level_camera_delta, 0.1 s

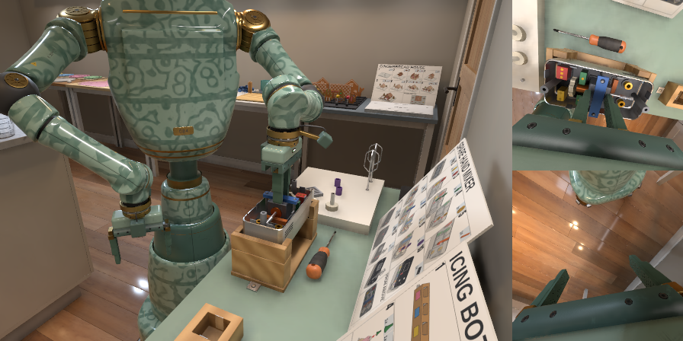R -281 509 679, 0 100 0, 96 0 29, 110. L 56 325 646, 0 100 0, -45 0 -89, 26. Base. Camera 1283, 0 38 92, 100 0 0

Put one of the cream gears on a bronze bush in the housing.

R500500500 L500489501500500500499 B500500500
